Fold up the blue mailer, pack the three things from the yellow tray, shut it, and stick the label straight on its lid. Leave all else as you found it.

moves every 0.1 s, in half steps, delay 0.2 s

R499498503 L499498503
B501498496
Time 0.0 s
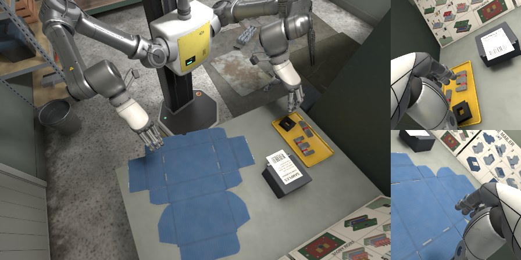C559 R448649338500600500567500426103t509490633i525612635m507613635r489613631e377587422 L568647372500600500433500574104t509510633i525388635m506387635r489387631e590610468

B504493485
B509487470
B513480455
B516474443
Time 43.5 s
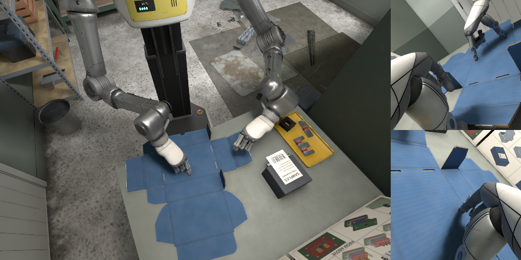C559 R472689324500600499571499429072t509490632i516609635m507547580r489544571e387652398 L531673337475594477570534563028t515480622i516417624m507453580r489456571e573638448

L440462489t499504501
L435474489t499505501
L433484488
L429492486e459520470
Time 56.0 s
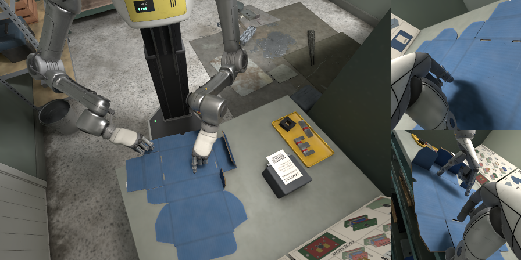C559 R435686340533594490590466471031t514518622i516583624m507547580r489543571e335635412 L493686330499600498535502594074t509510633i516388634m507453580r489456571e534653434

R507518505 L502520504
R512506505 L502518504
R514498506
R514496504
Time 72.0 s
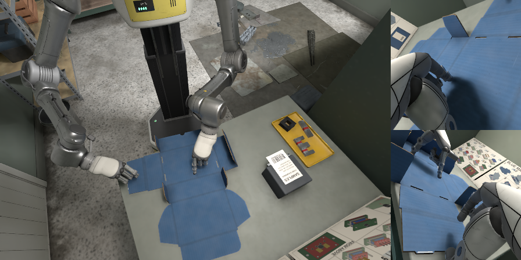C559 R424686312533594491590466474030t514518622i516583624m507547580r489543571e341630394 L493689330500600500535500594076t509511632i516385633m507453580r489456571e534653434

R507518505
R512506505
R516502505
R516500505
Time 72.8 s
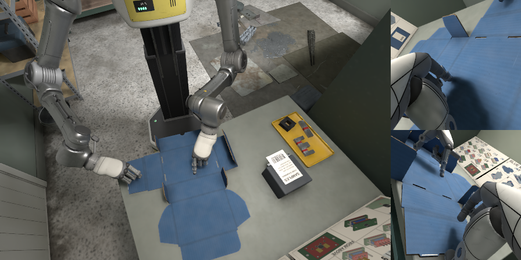C559 R427688312532594491591466474035t514513623i516583624m507547580r489543571e342631394 L493689330500600500535500594076t509511632i516386633m507453580r489456571e534653434

R523456508t501509500
R528454510t502511500
R536452513
R541450512t502512499
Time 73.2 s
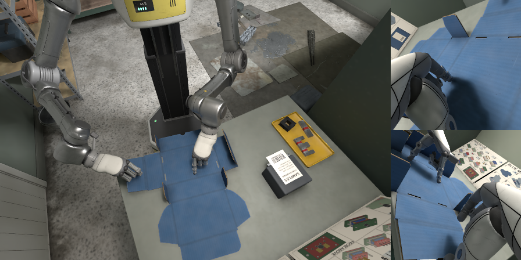C559 R429681313532594490591466474038t513511624i516583624m507547580r489543571e341629393 L493689330500600499535501594076t509511632i516386633m507453580r489456571e534653434

R549450515t502512499
R552450513t501507499
R556458516t500499500
R561468517t499496500
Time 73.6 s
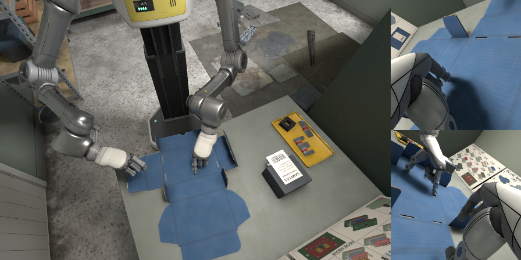C559 R437671315532594491591466474026t515523623i516583624m507547580r489543571e342629390 L493689330500600499535501594076t509511632i516386633m507453580r489456571e534653434

R567480519t499496500
R568486518
R569498520
R569508520t500499500
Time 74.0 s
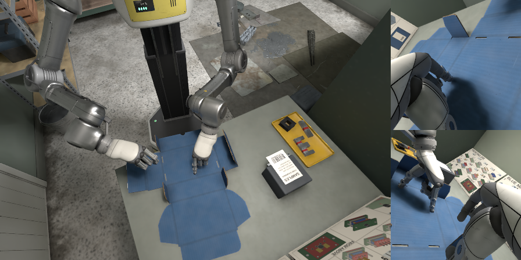C559 R451665319533594491590466474029t515519623i516583624m507547580r489543571e349632388 L493689330500600499535501594076t509511632i516386633m507453580r489456571e534653434

R564522518
R553536515
R522548507e529524512
R489556497 Li501497498
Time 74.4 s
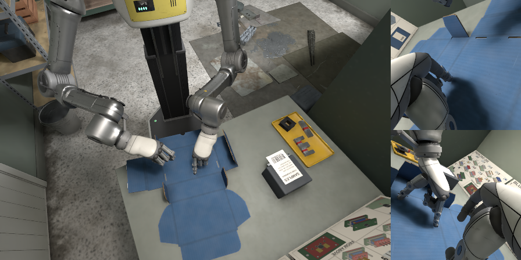C559 R463668322533594491590466474030t514519623i516583624m507547580r489543571e359638388 L493689330500600499535501594076t509511632i516386633m507453580r489456571e534653434

R474558493
R475556491
R480550492
R484542495
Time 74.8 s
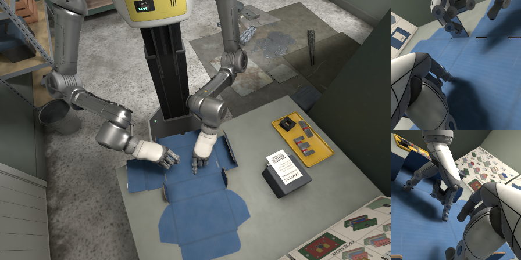C559 R462679321533594491590466474030t514518622i516583624m507547580r489543571e359640390 L493689330500600499535501594076t509511632i517386634m507453580r489456571e534653434

R490524498
Li500496498
hold
hold
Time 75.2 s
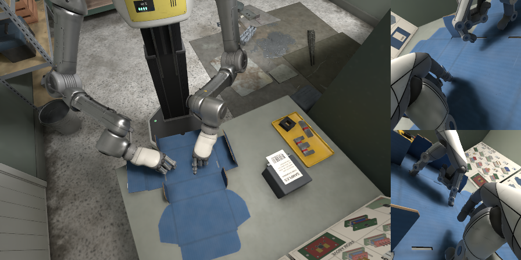C559 R459687320533594491590466474030t514518622i516583624m507547580r489543571e358640391 L493689330500600499534501594076t509511632i517386634m507453580r489456571e534653434

R498458501
R490420498
R461418491
R432446486
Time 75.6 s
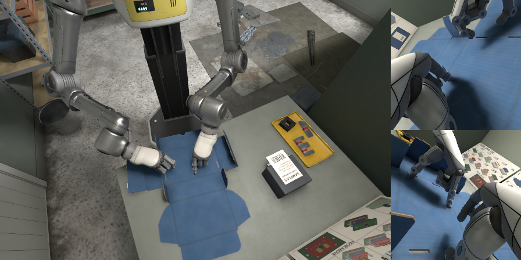C559 R458679320533594490590466474030t514518623i516583624m507547580r489543571e356638390 L493689330500600499535501594076t509511632i516386633m507453580r489456571e534653434

R408474481
R400490478e440462507
R397500478
R403504479
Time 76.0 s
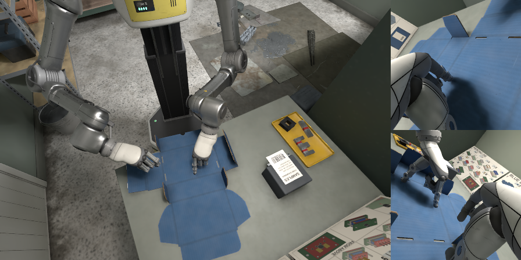C559 R441671316533594490590466474030t514518622i516583624m507547580r489543571e343630390 L493689330500600500535500594076t509511632i516386633m507453580r489456571e534654434

R428520484
R454538490
R478540496
R487528498
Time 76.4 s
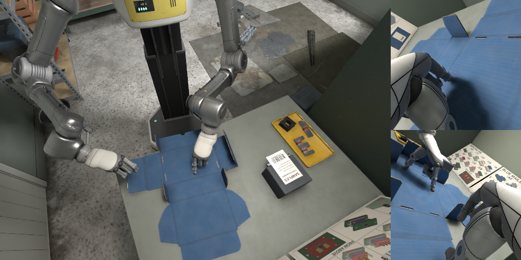C559 R425676312533594490590465474030t514518622i516583624m507547580r489543571e337626393 L493689330500600499535500594076t509511632i516386633m507453580r489456571e534654434

R496512500
hold
hold
R504514503
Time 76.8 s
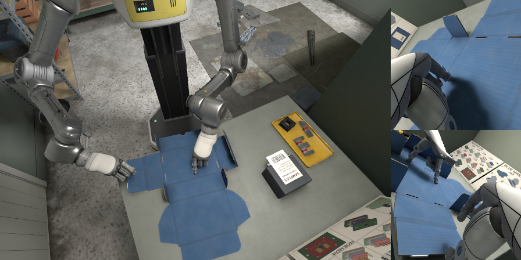C559 R423679312533594491590466474030t514518622i516583624m507547580r489543571e337627393 L493689330500600499535500594076t509511632i516386633m507453580r489456571e534654434

R505528502
R505536502
R505532502
R510520506
R514506506
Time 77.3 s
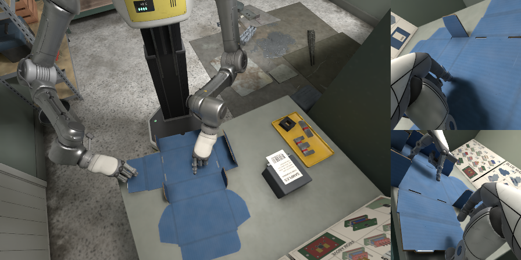C559 R424685312533594491590466474030t514518622i516583624m507547580r489543571e340629393 L493689330500600500535500594076t509511632i516386633m507453580r489456571e534654434

R516498505
R518494504
R519482506
R522466507
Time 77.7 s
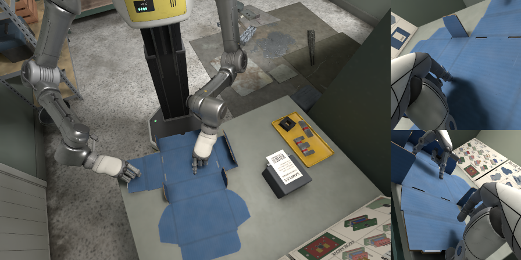C559 R426687313533594491590466474032t514517623i516583624m507547580r489543571e341630393 L493689330500600499535500594076t509511632i516386633m507453580r489456571e534654434

R524456507t501506500
R528454510t501507500
R533452512t501508500
R538452512t501508500
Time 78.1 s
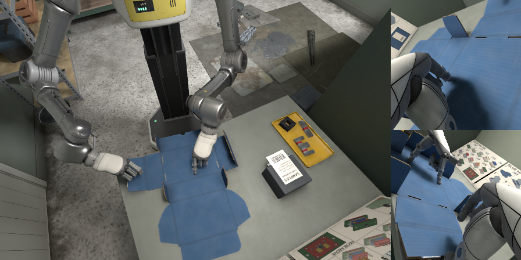C559 R430680313532594490591466474035t514514623i516583624m507547580r489543571e340629392 L493689330500600499535501594076t509511632i516386633m507453580r489456571e534654434

R545450512
R553450515t501507499
R560458515
R566470517
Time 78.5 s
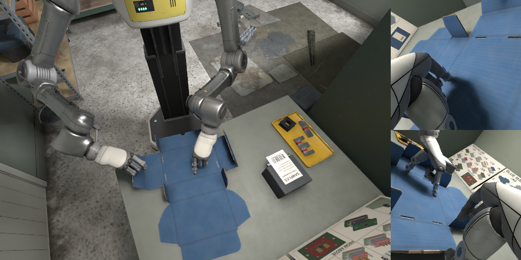C559 R437670315532594491591466474030t514519623i516583624m507547580r489543571e341628390 L493689330500600499535500594076t509511632i516386633m507453580r489456571e534654434

R568482518
R571490519
R571500519t500501500
R568508518
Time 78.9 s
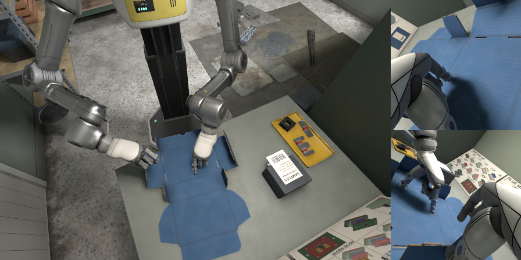C559 R452665319533594491590466474027t515521622i516583624m507547580r489543571e349632387 L493689330500600499535500594076t509511632i516386633m507453580r489456571e534654434

R564522518t500499500
R553536515 Li501497498
R522550507
R490558498t500499501
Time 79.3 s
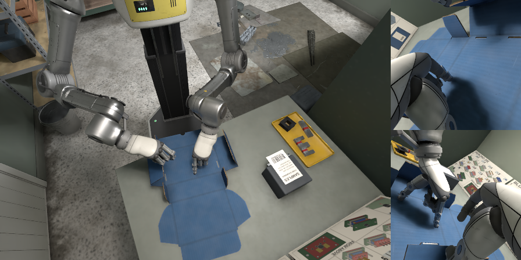C559 R464668322533594491591466474028t515521622i516583624m507547580r489543571e359638387 L493689330500600499535500594076t509511632i516386633m507453580r489456571e534654434

R474560493
R475556491t500498501
R479550491 Li500497498
R484542495
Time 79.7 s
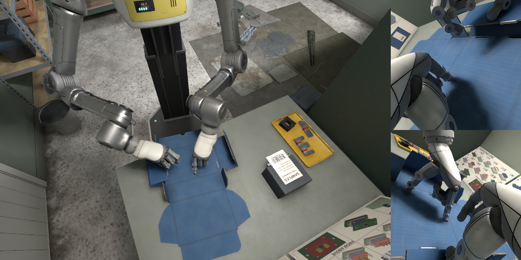C559 R462681321533594491590466474029t515520623i516583624m507547580r489543571e358639389 L493689330500600499534501594075t509511632i517386633m507453580r489456571e534654434

R490526498t500498500
hold
hold
Rt499497500
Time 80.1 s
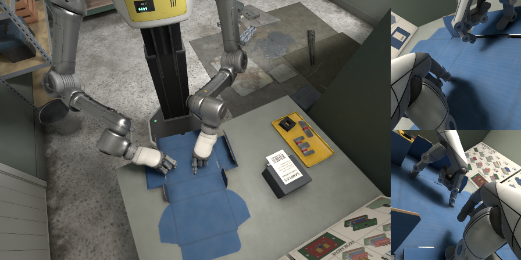C559 R459686320533594491590466474029t515520622i516583624m507547580r489543571e357639390 L493689330500600500534500594075t509511632i516386633m507453580r489456571e534654434

R503496501
R519476506 L499512503
R535452511e523508497 L499514503
R534422516
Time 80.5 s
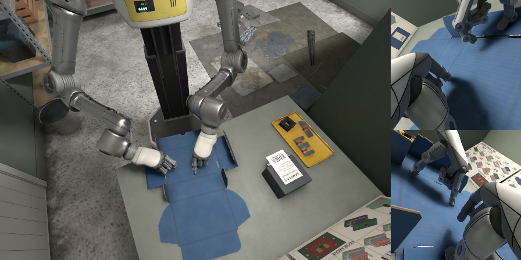C559 R461685321533594491590466474031t514518622i516583624m507547580r489543571e358639390 L493689330500600500535500594076t509511632i516386633m507453580r489456571e534654434

R517408523499498498500
R498422547499490489500
R484454576500478482500t500501500
R476482595499472476500
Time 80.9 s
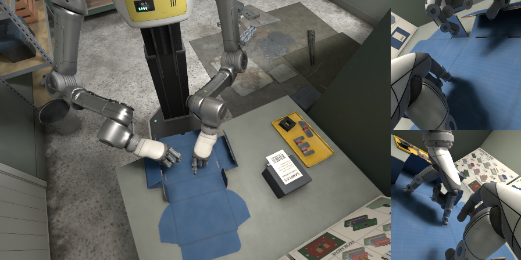C559 R465670324534594490590465475032t514517622i516583624m507547580r489543571e357638390 L493689330500600500535500594076t509511632i516386633m507453580r489456571e534653434

R472500601499470476500t500501500
R471510604499472476500e439484546
R471514599499472476500e451490549
R478526577501478481500
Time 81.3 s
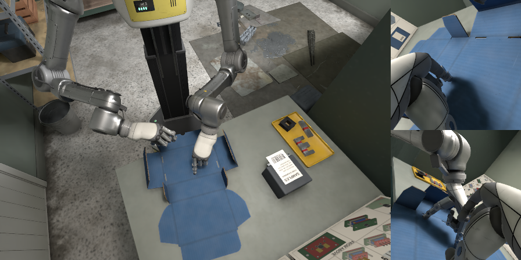C559 R460666343549587496587451493031t514518622i516583624m507547580r489543571e343634398 L493689330500600500535500594076t509511632i516386633m507453580r489456571e534653434

R486540550502486487500
R494540531501490493500
R496528518500494496500 Li501496498
R498514508
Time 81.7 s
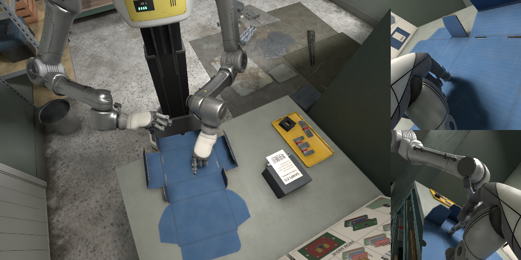C559 R457673358559580503580441505031t514518622i516583624m507547580r489543571e339636406 L493689330500600500535500594076t509511632i516386633m507453580r489456571e534653433

R500504504
hold
hold
hold
hold
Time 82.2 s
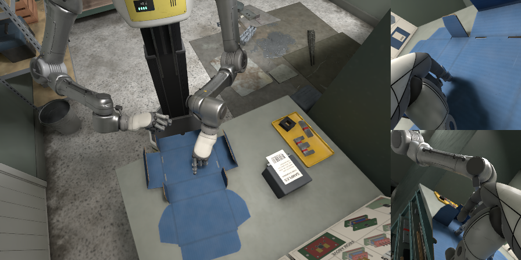C559 R456675359560580504580440505031t514518622i516583624m507547580r489543571e339636407 L493689330500600500535500594076t509511632i516386633m507453580r489456571e534653433

R500500500
hold
R500500500
Li501497498
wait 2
R508492482500498500500
R514482463500494500500
R514472454500490500500
R513468457500490500500
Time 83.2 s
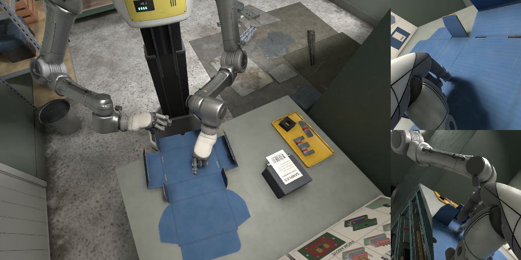C559 R457674357560580504580440506031t514518622i516583624m507547580r489543571e341636403 L493689330500600499535500594076t509511632i516386633m507453580r489456571e534653433

R512472455500488500500
R513478452500486500500
R513484448500486500500 Li502497498
R513492448500486500500
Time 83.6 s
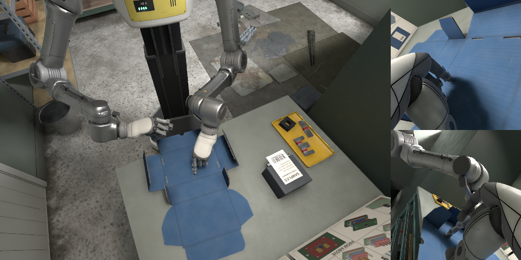C559 R459669348559580509579440512030t514518622i516583624m507547580r489543571e346634393 L493689330500600500534500594074t509510632i516386633m507453580r489456571e533653433

R513500448500488500500 L501516506
R515508447
R516518449497496499500 L501516506
R514524454
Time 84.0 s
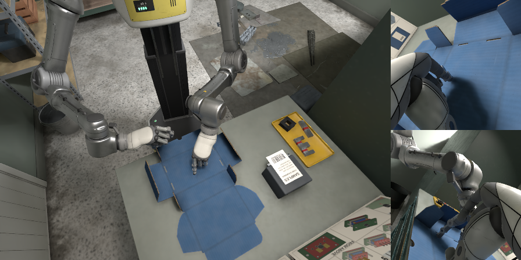C559 R461667338558580515578440518029t515519622i516583624m507547580r489543571e355632384 L493689330500600500535500594073t509509633i517386633m507453580r489456571e534653433

R509520470
R504512486500500500500t499496501
hold
Rt499494501
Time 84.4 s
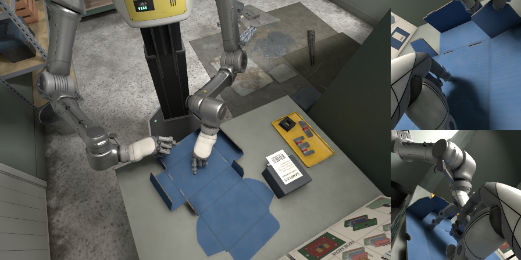C559 R463669331558581514578441519026t515522622i516583624m507547580r489543571e359632380 L493689330501600500535500594072t509508633i517386634m507453580r489456571e534653433

R507510492 Li500496498
R515502472t499494500e526494477
R521494450499498498500t499497500i500498499e540486461
R521496432491498509500t501503500i501495499e540474452
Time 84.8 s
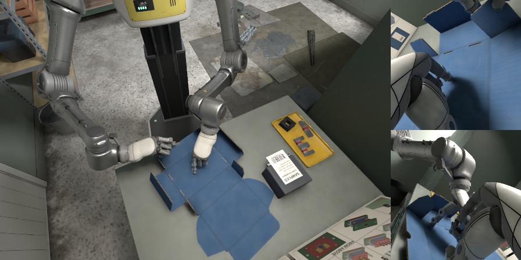C559 R463669330557581514579441518028t515521622i516583624m507547580r489543571e360631379 L493689330501600500535500594072t509508633i517386633m507453580r489456571e534653433

R514504429484502522500t501508500i501492500e532466449
R508506430476504531500t502511500i501490500 Li500496498
R501506429472506537500t501509500i500495500
R499504430470508541500t501503500i501495500
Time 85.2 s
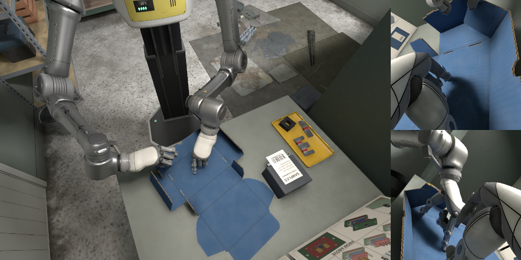C559 R465668316547588507585452521021t515525622i517577624m507547580r489543571e366624368 L493689330500600500535500594073t509509633i517386634m507453580r489456571e534653433

R497502431470508541500i500498500
R498502437472508537500t500503499i501495499m500500498r500500498
R499502446476506531500t500501500i500498500m500500501r500500501
R500500462481506524500t500503499i500497499m500501500r500500499 Li499496498
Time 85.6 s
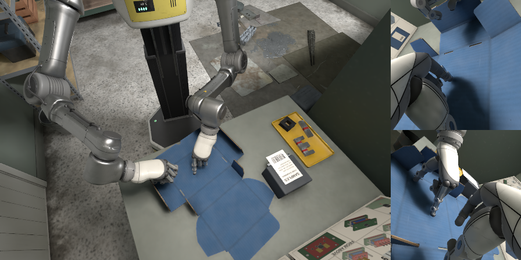C559 R463670299518597484596486523012t516530622i518571624m507547580r489543571e371615360 L493689330500600500535500594073t509509633i517386634m507453580r489456571e534653433

R500500475486504516500t500500501i500500501m500500501r500500501
R501500488
Ri500501500 Li499495498
hold
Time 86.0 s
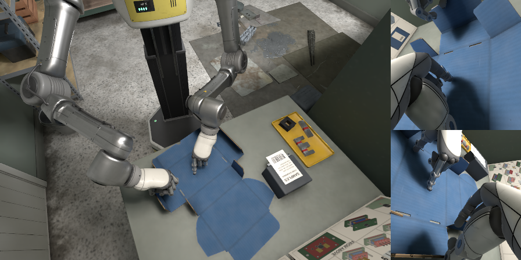C559 R463670292506597475598500521010t517532622i518570624m507547580r489543571e374613357 L493689330500600500535500594073t509509633i516386634m507453580r489456571e534653433

Li500496498
hold
Li500502501
Li500502501
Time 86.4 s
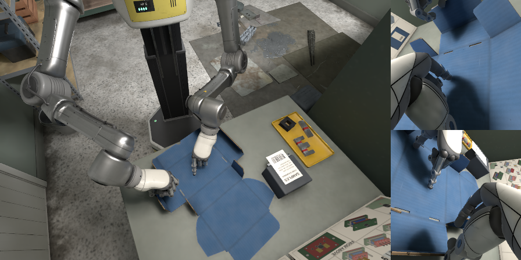C559 R462670292506597475598500521010t517532623i518570623m507547580r489543571e374613357 L493689330500600500535500594074t509509633i516384633m507453580r489456571e534653433

R500500504 Li500503501
Li501504501
Li501504501
Li501504502
Li500504502
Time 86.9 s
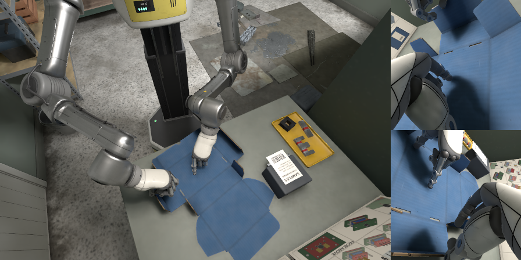C559 R462671292506597475598500521010t517532623i518570623m507547580r489543571e374613357 L493689330500600500535500594074t509509633i516385633m507453580r489456571e534653433

Li500505502
hold
R501496502t500499499 Li501505502
R505474509t499495499i499504500
R509444518502502499500t499492500i499507500
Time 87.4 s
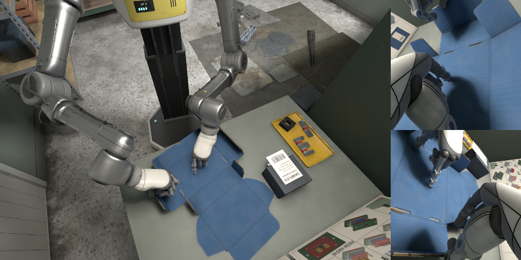C559 R462671292506597475598500521010t517532623i518570623m507547580r489543571e374613357 L493689330500600500535500594073t509509633i516386634m507453580r489456571e534653433

R498446544506508494500t498490500i498510500 L500516509496504502500
R480472574510514490500t499491500i499509500 L499516512496510502500i500505502
R467494592513518486500t499494500 L496516514496516502500
R465496596517520484500 L494516514497520504500
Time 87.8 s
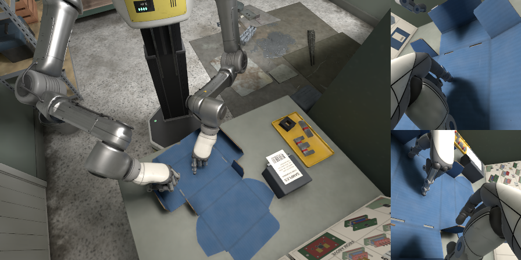C559 R461662301508597478599496516025t515522622i517580623m507547580r489543571e365612360 L493689330500600500537500593072t509509633i516388634m507453580r489456571e534653433

R467496595517520484500 L495518516497522504500
R467496595517520484500 L493518517497524504500i502502501
R467496595515520485500 L494518519497526504500
R466496593515520485500 L494518519497526504500i502501501
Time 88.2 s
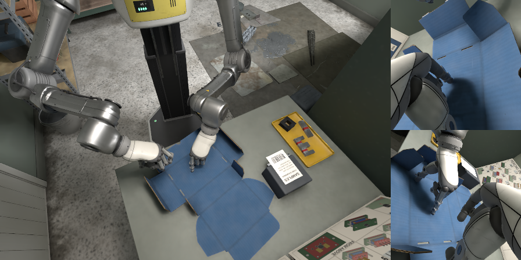C559 R454661320516598486599484500030t514519622i516583623m507547580r489543571e350619374 L491689332500600500551500586070t509507633i515390635m507453580r489456571e539651432

R465498596517520484500 L495518516497524504500i502501500
R465498591517518484500 L495518516497522504500i502500500
R476498565510512490500 L496518514497520504500i503499500
R493500529504506495500 L498518513497518504500i503497499
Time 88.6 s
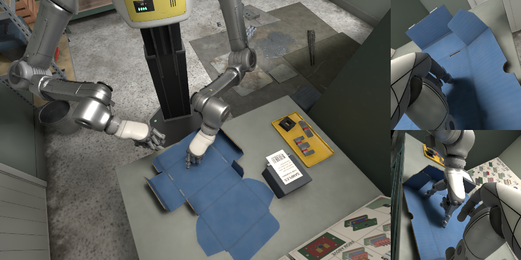C559 R447660339525597493595474484030t514519622i516583623m507547580r489543571e337624391 L489689333500600499564500577068t509507633i516392635m507453580r489456571e544649430

L501518511500512504500i503496499
L502518508500506504500i502496499
L504518507i502495499
L504518507497502504500
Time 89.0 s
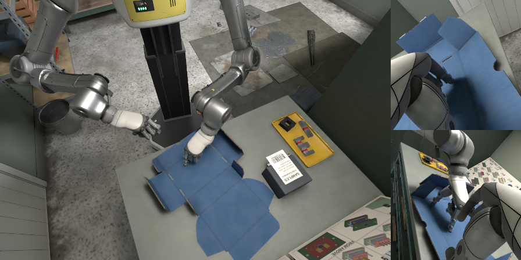C559 R446660343527596494594472481030t514519622i516583623m507547580r489543571e335625395 L488689334500600500570500572069t509507633i517391635m507453580r489456571e546647428

Li501496499
hold
hold
hold
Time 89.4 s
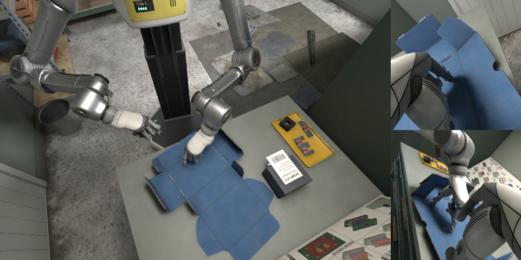C559 R446660343527596494594472481030t514519622i516583623m507547580r489543571e335625395 L488689334500600500570500571071t509507633i518387634m507453580r489456571e546647428

hold
Li499499499
hold
Li499499499
Li499499499
hold
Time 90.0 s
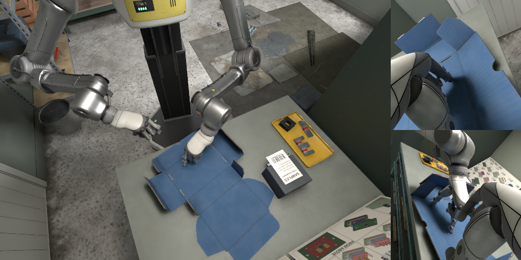C559 R446660343527596494594472481030t514519622i516583623m507547580r489543571e335625395 L488689334500600500571500571071t509508633i516389634m507453580r489456571e546647428

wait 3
Li499498499
hold
Li499497499
hold
hold
Li500499499
hold
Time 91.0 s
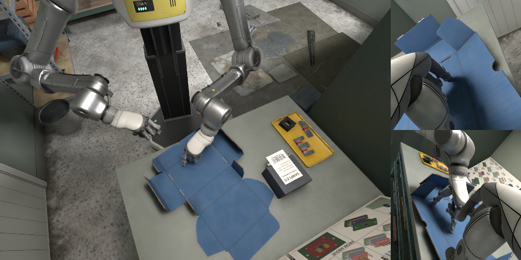C559 R446660343527596494594472481030t514519622i516583623m507547580r489543571e335625395 L488689334500600500571500571071t509507633i516386634m507453580r489456571e546647428

hold
Li500501500
R506502481500492504500t500504500i500496500 L505512504i500501501
R511506444499478514500t501507500i501493500 L501504502i500502501
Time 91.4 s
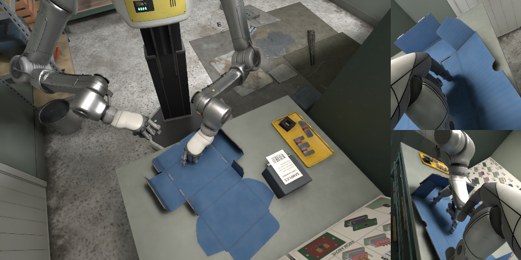C559 R446660343527596494594472481030t514519622i516583623m507547580r489543571e335625395 L488689334501600500571500571072t509507633i516386633m507453580r489456571e546647428

R515508413498466522500t502510500i501490500 L504498498493492508500
R515508401496462522500t502511500i501490500 L510496493488478511500i500502501
R515506404496462522500t500502499i500497499 L516494492488466511500
R515504408496464522500t500499500i500499500 L517498493492462506500
